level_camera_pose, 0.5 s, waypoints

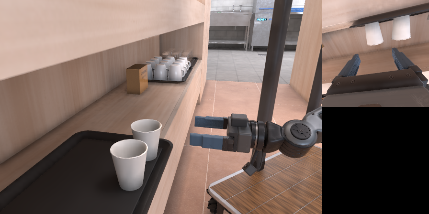R 90 266 537, -97 1 24, -24 0 -97, 94. Camera 370, 0 35 94, 100 1 0
R522566384403501524476500403094

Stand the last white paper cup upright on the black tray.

R525565384403501524476500403094
